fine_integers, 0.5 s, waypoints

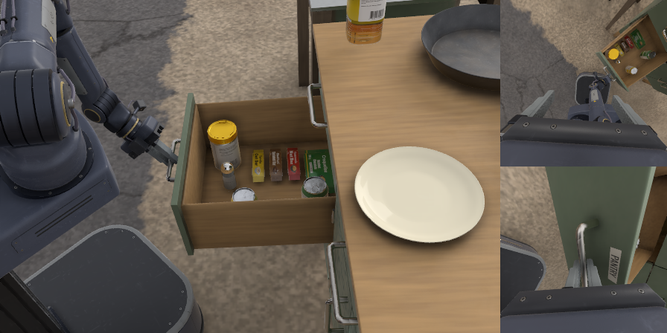R 338 -58 625, 33 -58 -75, 54 -53 65, 12. L 401 158 1176, 0 0 -100, 0 -100 0, 110. Camera -53 -856 1486, 43 53 -73, 71 -70 -9
33810,-5757,62480,22603,8552,1425,1180,40133,15831,117605,-31410,-4,31,11000

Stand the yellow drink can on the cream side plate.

33359,-5012,62747,22737,8565,1448,3081,40126,15893,117603,-31406,-2,14,11000
